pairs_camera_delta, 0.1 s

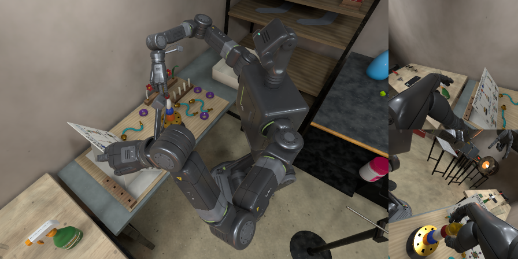R -139 -184 1009, 5 59 80, 1 80 -59, 31, tips 15 24 124, 24 69 125, 7 69 125, -10 40 66, -22 39 59. L -179 65 572, -18 19 96, 98 -7 19, 96, tips 15 12 123, 23 -106 124, 6 -106 125, -10 -40 66, -22 -39 60. Base. Camera 1876, -4 -59 -80

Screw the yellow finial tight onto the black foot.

R: position x=+0 y=+0 z=+0 rotation rx=-0.2 ry=-1.2 rz=-1.5 grip=-1 thumb thumb_x=+0 thumb_y=+0 thumb_z=+0 index index_x=+0 index_y=+0 index_z=+0 middle middle_x=+0 middle_y=+0 middle_z=+0 ring ring_x=+0 ring_y=+0 ring_z=+0 little little_x=+0 little_y=+0 little_z=+0 | L: position x=+1 y=+0 z=-1 thumb thumb_x=+0 thumb_y=+0 thumb_z=+0 index index_x=+0 index_y=+0 index_z=+0 ring ring_x=+0 ring_y=+0 ring_z=+0 little little_x=+0 little_y=+0 little_z=+0 | base forward=+0 left=+0 turn_left=+0.0
